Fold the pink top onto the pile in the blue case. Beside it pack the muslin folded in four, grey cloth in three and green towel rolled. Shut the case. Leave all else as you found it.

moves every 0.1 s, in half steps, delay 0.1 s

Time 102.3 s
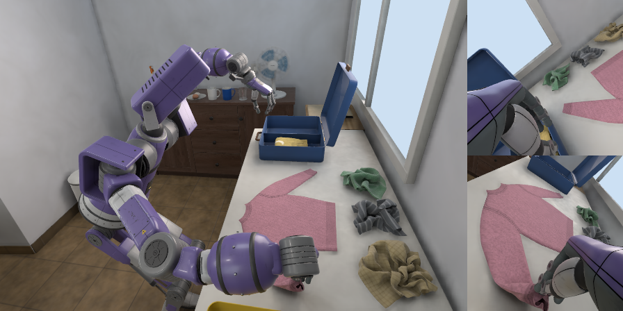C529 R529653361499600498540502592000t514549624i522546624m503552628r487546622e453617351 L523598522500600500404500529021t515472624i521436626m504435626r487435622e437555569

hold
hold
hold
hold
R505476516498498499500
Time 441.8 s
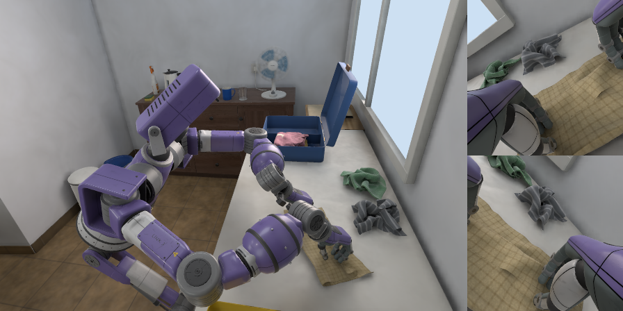C529 R559664387499600500595501530015t515532625i521562625m504561625r488562622e472626343 L545665425500600500403500475014t515468624i521439626m504439625r488438621e512620494

Lm500499500
R500502500 L500502500
R500502500
R500504500 Li500500499
hold
Ri501499501
L500502500
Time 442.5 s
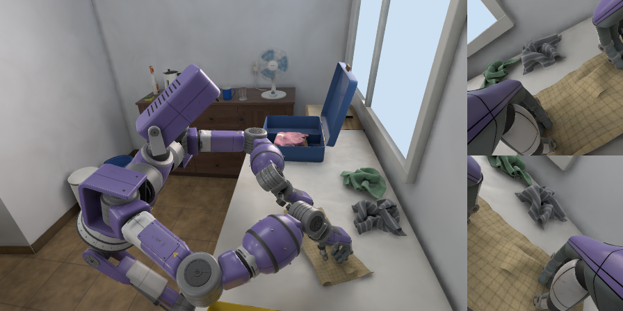C529 R559665387499600500595501530015t515532625i521562625m504561625r488562622e472627343 L545665425500600500403500475014t515468624i521439625m504439625r488438621e512620494

Li500498500r500501500
Lt500495499i500501500m500501500r500505500
R502504501t500496500i500505500m500504500r500504500 L502502501t500496499i500501500m500500499r500503501
R504504501t500491500i500512500m500510500r500509500 L504502501t500505501i500494501m500493501r500494501
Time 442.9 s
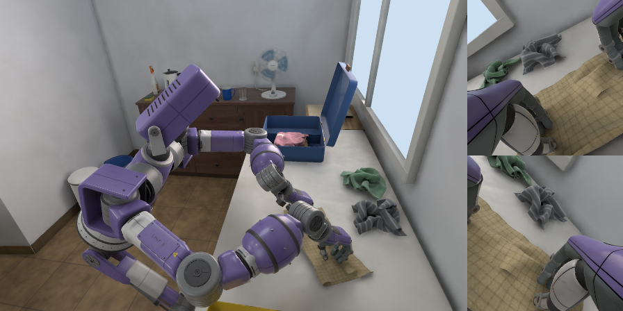C529 R559665387499600500595501530014t515532625i521561626m504561625r488562622e472627343 L545665425500600500403500475011t515465624i521439625m504439625r488441621e512620494

R506502502t500486500i500520499m500515500r500511500 L506502502t500518501i500484501m500484501r500486501
R508502502t500486500i500523499m500517500r500512500 L508502502t500522501i500480501m500481501r500482500
R508504502i499518499m500514500r500509500 L510502501i500483500m500483500
R508502502i499511499m501510500r500506500 L510502501t500509500i500487500m500488500r500490499
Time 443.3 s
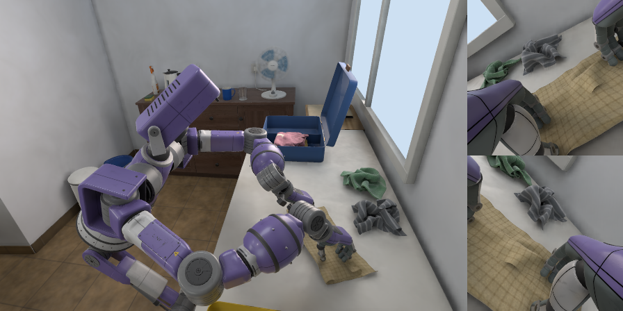C529 R560665387499600500595501530048t515517625i521583625m504578625r488576622e473627344 L546665425500600500403500475044t515483625i521423626m504423625r487425622e512620494

R508502502i500498501 L508502500i500492499m500492499
R508504502i500492501 L508502502t500501500
R508502502t500505500i500496501m500502501 L508502502m500498500
R508504502t501512498i500496500m499498500r500499500 L508502502i500500501
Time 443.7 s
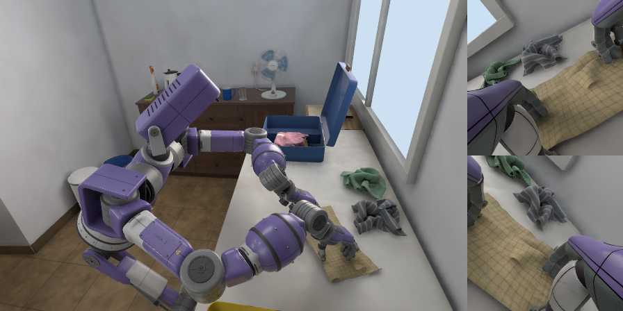C529 R562665388499600500595501530054t515515625i521584625m505584624r488580622e474626345 L548665425500600500403500475060t515488625i521414625m504414624r487418622e512620494

R508504502t501519497i500493500m499495500 L508502502i500501501m500501501
R508504502t501518497i500491500m500494500 L508502502i500502501m499502501
R506504502t499488501i500498500m500498501r500501500 L508504502i500502500
Ri501501500r500501500 L508504502i500502500m500502501
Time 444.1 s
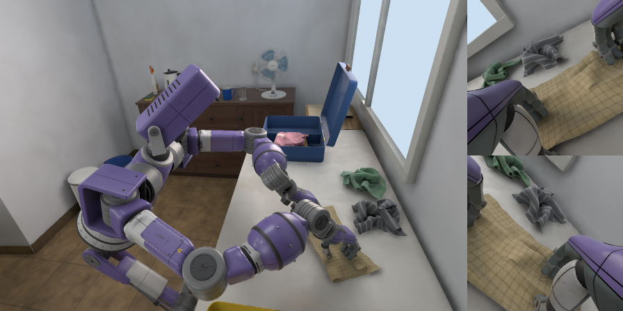C529 R563665388500600500595500530031t516532622i521578625m504579624r488579622e475626346 L549665426500600500403500475058t515488625i521415626m504415625r487418622e512620494

L506504502i500502500
Ri501502500m500502501
Ri500502500
hold
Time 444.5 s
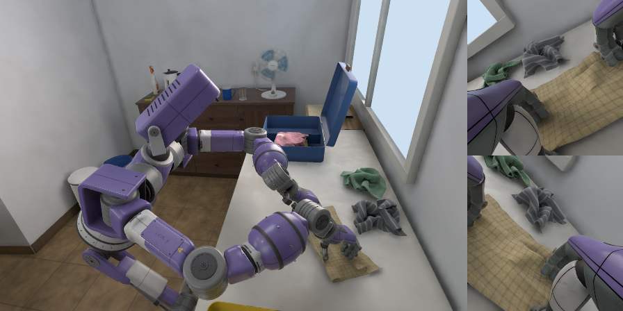C529 R564665388500600500595500530050t514514624i521580625m504578625r487580622e475626347 L550665426500600500403500475054t515488625i521418626m504419625r487418622e512620494

R501504498m500503501
hold
Rt501501500m500501501r500499500 Li501501500m500500501r500501500
R500496500t501505500i500496500m500496500r500495500 L502498501t500495500i500505500m500505500r500505500
R500486500i500495500m500495500 L502486501t500491500m500505500
R499476497t500504500i500495500m500495500r500495500 L499476502500502500500t500496500i500505500m500506500r500505500
R496474492500502500500t500503500i500496500r500497500 L496474505500506500500t500496500i500505500m500505500r500505500
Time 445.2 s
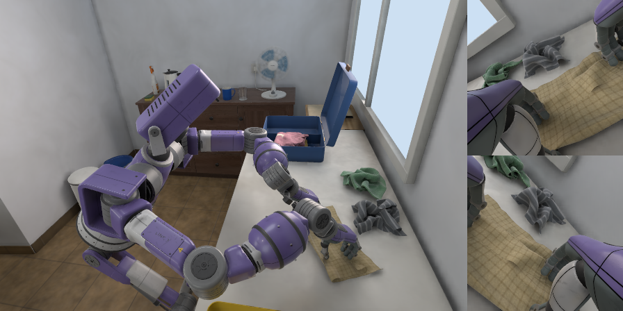C529 R564663388499600500595501530042t515519624i521576625m504574625r488576622e475625347 L550663426500600500403500475044t515482625i521423626m504423626r487423622e512619495

R489478482499502502500t501513498i500493499m500496499r500495500 L495480515500510500500t500496499m500502499r500506500
R484488472499504502500t500501500i500498500m500499500r500499500 L494488525499512502500t501483496i500509498m500504498r500506500
R480494464t500505499i500496499m500498499 L491494529499510502500t500497500i500502500m500501500r500502500
R477498459499502502500t499495501i500502500m500501500 L488498532499510502500t501491499i500507499m500504500r500498500
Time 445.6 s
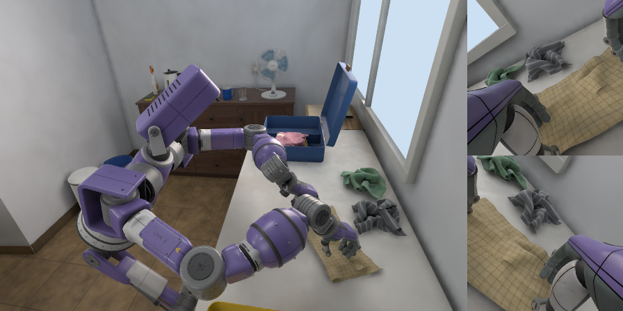C529 R561659384499600499596502528031t516525623i521571625m504571625r488572622e472624343 L549659430500600500402500482027t516472623i521431625m504428624r487430622e511617501

R479498466499502502500i500502501 L491498529500508500500t499507502i500497501m500499501
R485498474 L495500524
R490500484 L496500513500502500500
Lt500503500
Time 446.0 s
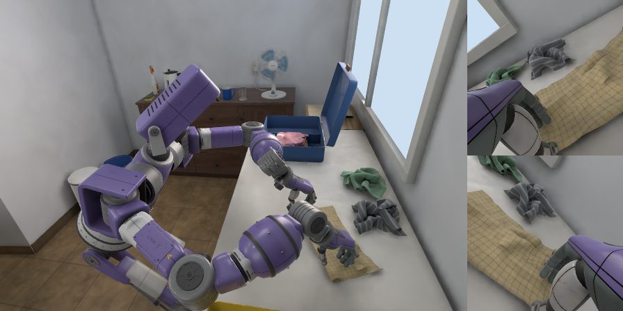C529 R557659377498600499596502527036t515522624i521573626m504572625r488573622e469624339 L547659435500600500401500487033t515477625i521429626m504428625r487427622e510618507

L499500502
hold
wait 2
R498510499 L495512496
R498522499 L492522493499500502500
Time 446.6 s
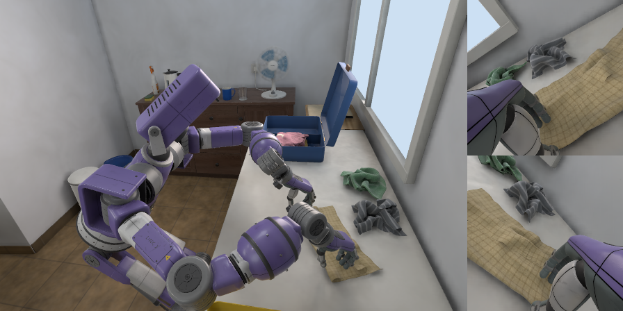C529 R557659377498600499596502527036t515521624i521573626m504572625r488573622e469625338 L547659436500600500401500487036t515479624i521428626m504427625r487427622e510618507

R496528499 L488528490e501504496
R496524499 L490524491e501502496
R498516499 L494514494e500506492
hold
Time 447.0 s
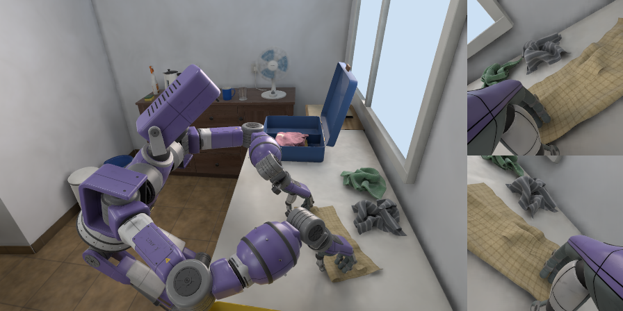C529 R556664377498600499596502527036t515521624i521573626m504572625r488573622e468627338 L545664434499600500401499487036t515479624i521428626m504427625r487427622e510620506

hold
hold
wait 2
R500502500 L500504500
R500506500 L500508500
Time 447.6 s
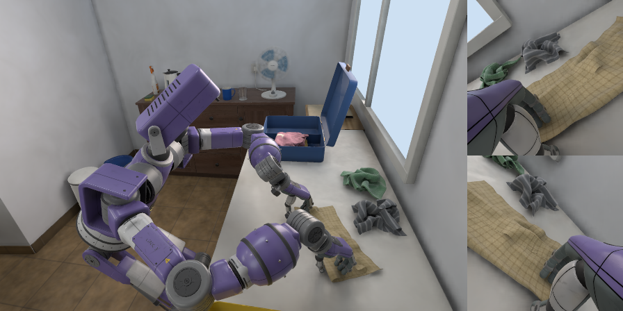C529 R556665377498600499596502527036t515521624i521573626m504572625r488573622e467627338 L545665434499600500401499487036t515479624i521428626m504427625r487427622e510620506

R500508500 L499510502
R501508498 Li500499500
R501510498 L500510500501502503500
hold
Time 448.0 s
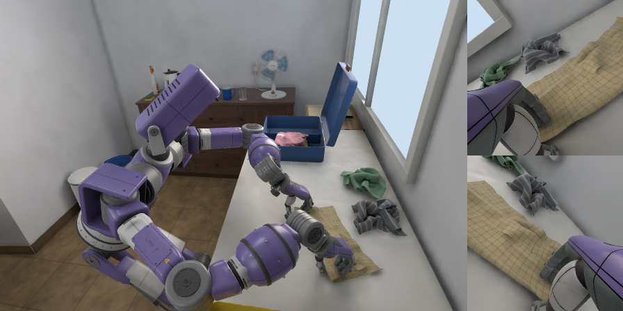C529 R556665377498600499596502527036t515521624i521572626m504572625r488573622e467627338 L545665434500600499401500487035t515478624i521429625m504428625r487427622e510620506

L500508500501500503500
Li500498500
Ri500501500
hold
Rt500504500i500496500m500497500r500496500 Lt500496500i500502501m500503501r500504500
Rt500505500m500496500r500495500 Lt500495500i500503501m500504501r500505500
Ri500495500r500495500 Lt500495500i500504500m500504500r500505500
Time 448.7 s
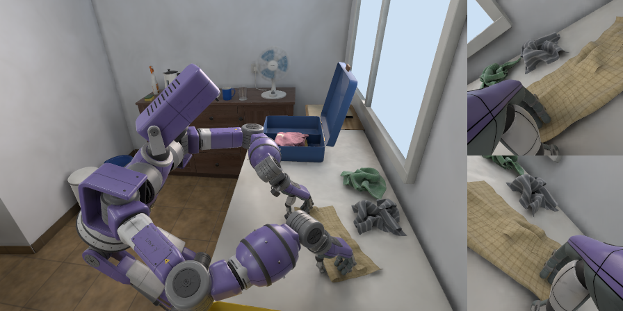C529 R556665377499600500596501527030t515524624i521570625m504569625r488569622e467627338 L545665434500600500401500487030t515475624i521430626m504430625r487430622e510620506

Rt500504500i500495500m500496500r500495500 L497510501t500496500i500506500m500505500r500505500
Rt500504500m500496500r500495500 Lt500496500m500505500r500505500
Rt500504500i500496500m500496500r500495500 Lt500496500i500505500m500505500r500505500
R498510499t500504500i500496500m500496500r500495500 Lt500496500i500505500m500505500r500505500
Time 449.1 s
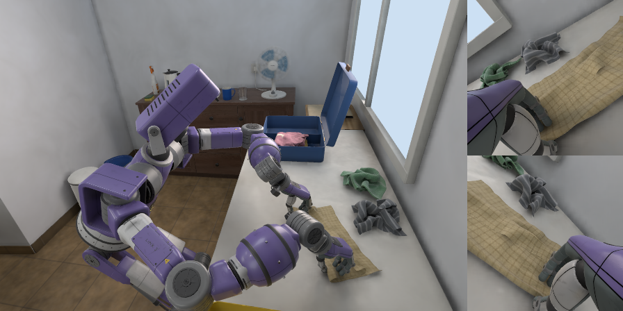C529 R556665377499600500596501527021t515529624i521565625m504565625r488563622e467627338 L545665434500600500401500487019t515470624i521436625m504436625r487436622e510620506

Rt500504500i500496500m500496500r500495500 Lt500496500i500505500m500505500r500505500
Rt500504500i500496500m500496500r500495500 Lt500496500i500505500m500505500r500505500
Rt500504500i500496500m500496500r500495500 Lt500495500i500505500m500505500r500505500
Rt500505500i500496500m500496500r500495500 Lt500495500i500505500m500505500r500505500
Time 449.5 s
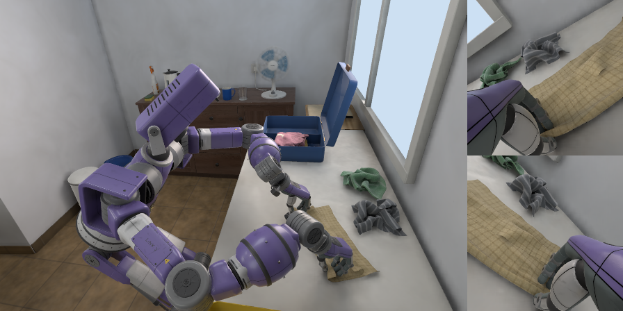C529 R556665377499600500596501527013t515533625i521561625m504560625r487557622e467627338 L545665434500600500401499487009t515466625i521442625m504443625r487443622e510620506

Rt500505500i500496500m500496501r500494500 Lt500495500i500505500m500505500r500505500
Rt499506499i500495500m500496500r500494500 Lt500493499i500505500m500505500r500505500
Rt499506500i500495500m500495500r500494500 Lt500493499i500500499m500505500r500506500
Ri500495500m500495500r500495500 Lt500494500i500498500m500505500r500506500
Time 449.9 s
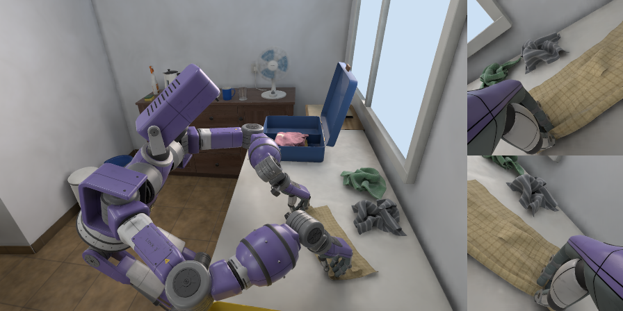C529 R556665377499600499596501527004t515537625i521557626m504555625r487551622e467627338 L545665434499600500401499487000t515462625i521447626m504448625r487448622e510620506

Rt500506500i500499500m500495500 Lt500493500m500505500
Rt500504499m500495500 Lt501489496i500507498m500503498
R499510497m500494499 Lt503474489i499516495m501507496
Rt500514495i500491497m500496498 L500510500t505462479i498523490m501511493
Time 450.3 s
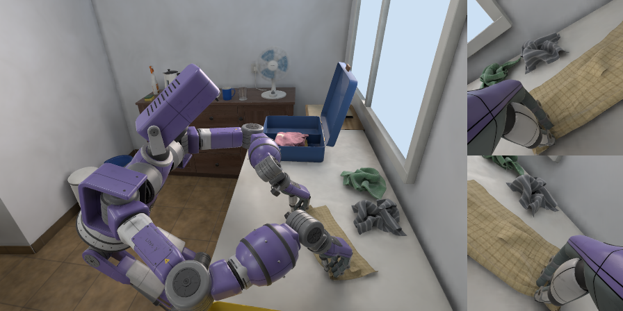C529 R556665377498600499596502527001t516538626i521556626m504551626r487547622e467627338 L545665434499600500401499487000t515461625i521446625m504449625r487453622e510620506

Rt502528489i499484494m501494496 L500508500t505461479m501512494
Rt504538480i498478490m501490494
Rt504538479i498478489
Rt504538479 L500510500
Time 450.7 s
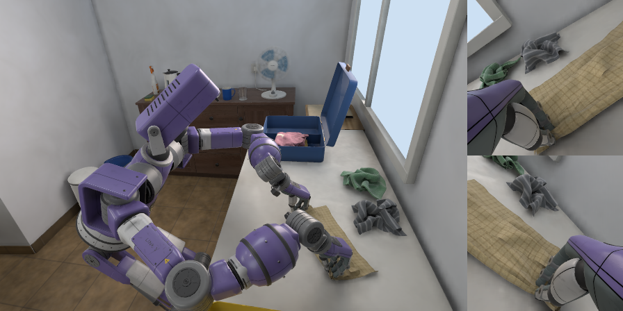C529 R556665377498600499596502527000t516541625i522555626m504552626r487547622e467627338 L545665434499600500401499487000t515461625i521447625m506449625r487453622e510620506

Ri498477489
hold
hold
hold
L500508500
hold
hold
R501510498 L500510500
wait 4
L500508500
hold
hold
L500510500
hold
hold
R501494498 L500492500
R501476498 L500476500
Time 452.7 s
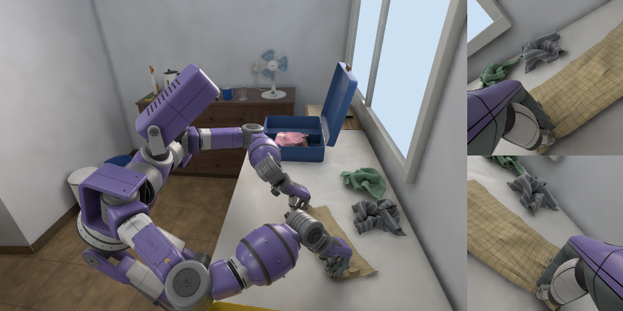C529 R556664377498600499596502527000t516542624i520556626m504552626r487547622e467627338 L545664434499600500401499487000t515461625i521447625m506449625r487453622e510620506

R501462498 L501462498
R500460500m501489494 L498460499
R500474500 L500472500
hold
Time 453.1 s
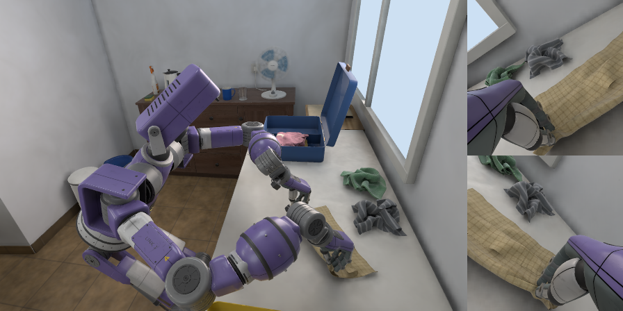C529 R556657376498600499596502527000t517543624i520556626m506552626r487547622e468624338 L545657434499600500401499487000t515461625i521447625m506449625r487453622e510617506

hold
R500500500
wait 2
R506486502501498498500 L504486501501502498500
R510470501501496496500 L508470502501506496500
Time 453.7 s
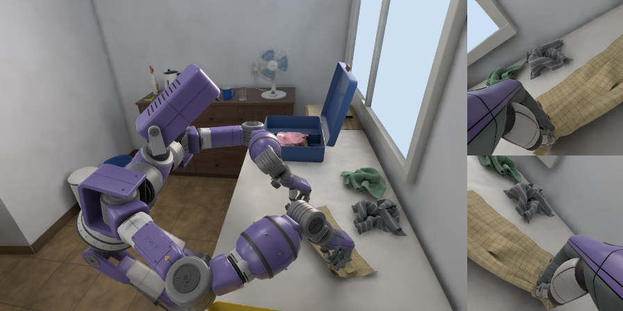C529 R556657377498600499596502527000t517543624i520556626m506552626r487547622e469624338 L545657434499600500401499488000t515461625i521447625m506449625r487453622e510616506

R514452502502494492500 L513454506500508494500
R516446503502494492500 L513446504500510494500
R518442503502494492500 L515440505500508494500e500466508
R518442502502494494500e512472508 L513442504500506494500e496466505
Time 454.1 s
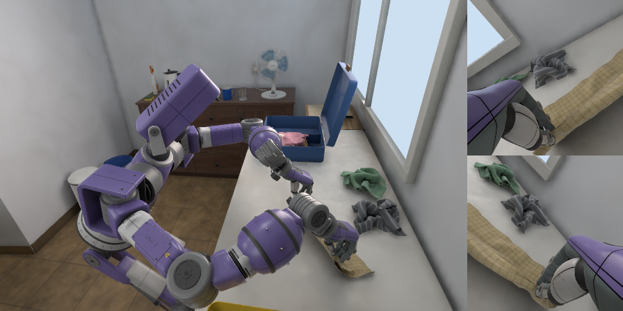C529 R559647377502600501595498531000t517543624i520556626m506552626r487547622e471620340 L548647435503600500400503494000t515461625i521447625m506449625r487453622e510611507

R516442501501496496500 L513442504499504496500e498472506
R516440503 L513442504e499470497
R516442503 L513442504
R516440503 L511442504
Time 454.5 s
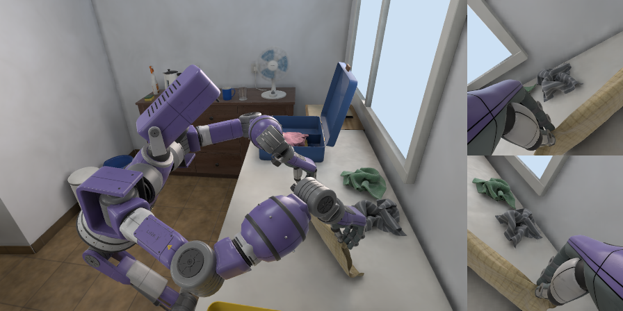C529 R562637377504600502594495533000t517543624i520556626m506552626r487547622e473615342 L550637435505600500400505496000t515461625i521447625m506449625r487453622e510607507

R510454501 L510452503
R508464500 L508464502
R504480499 L504480501
hold
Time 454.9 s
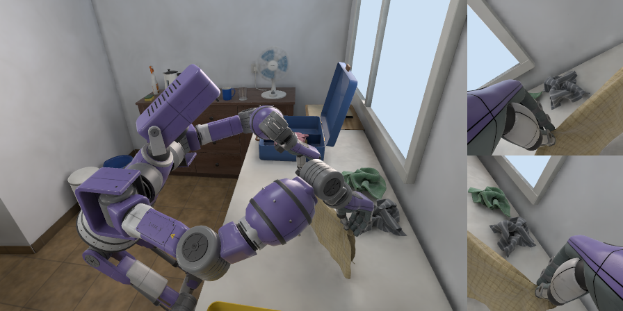C529 R565626378505600502594495533000t517543624i520556626m506552626r487547622e476608346 L552626436505600500400505496000t515461625i521447625m506449625r487453622e510601506

L500500500
hold
hold
hold
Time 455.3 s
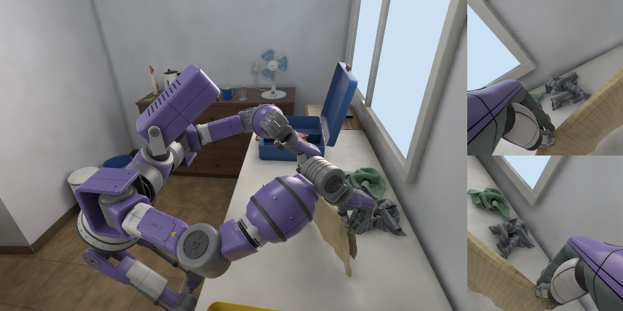C529 R565625378505600502594495533000t517543624i520556626m506552626r487547622e476608346 L552625436505600500400505496000t515461625i521447625m506449625r487453622e510601506

hold
hold
hold
hold
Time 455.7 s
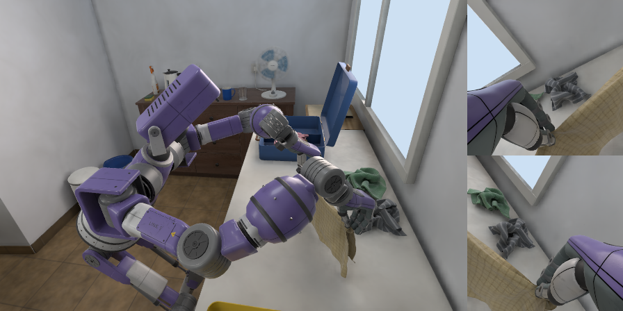C529 R565626378505600502594495533000t517543624i520556626m506552626r487547622e476608346 L552626436505600500400505496000t515461625i521447625m506449625r487453622e510601506

hold
hold
hold
hold
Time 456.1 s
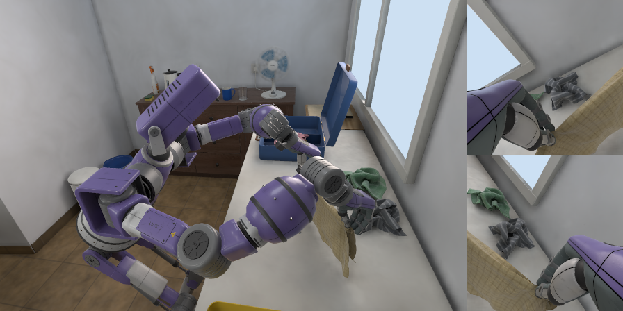C529 R565626378505600502594495533000t517543624i520556626m506552626r487547622e476608346 L552626436505600500400505496000t515461625i521447625m506449625r487453622e510601506

hold
hold
hold
hold
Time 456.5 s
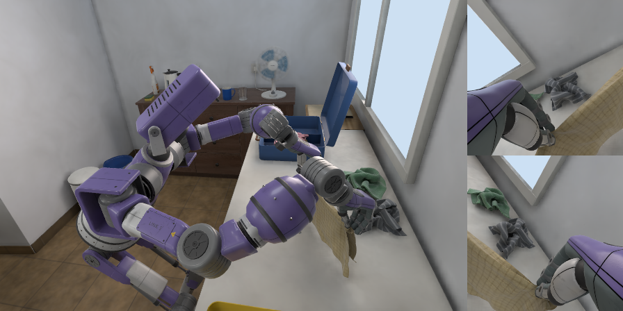C529 R565626378505600502594495533000t517543624i520556626m506552626r487547622e476608346 L552626436505600500400505496000t515461625i521447625m506449625r487453622e510601506

hold
hold
hold
hold
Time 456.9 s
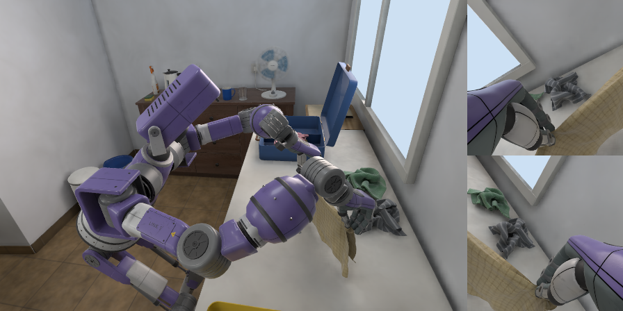C529 R565626378505600502594495533000t517543624i520556626m506552626r487547622e476608346 L552626436505600500400505496000t515461625i521447625m506449625r487453622e510601506

hold
hold
hold
hold
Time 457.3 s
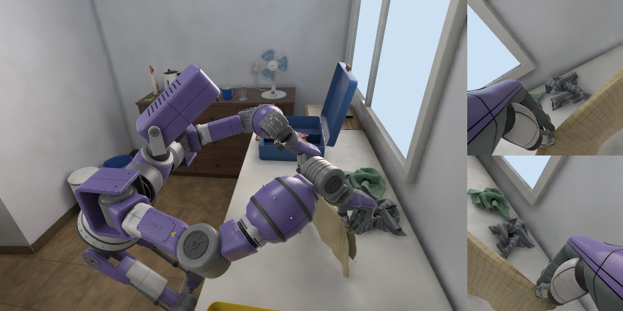C529 R565626378505600502594495533000t517543624i520556626m506552626r487547622e476608346 L552626436505600500400505496000t515461625i521447625m506449625r487453622e510601506

R512500502501500498500 L512500502501500498500
R524502505502502494500 L524500505501500496500
R535502509502504492500 L535502509501500496500
R537504507503504490500 L537504509502500494500
R526510504503502490500 L525512506500500494500
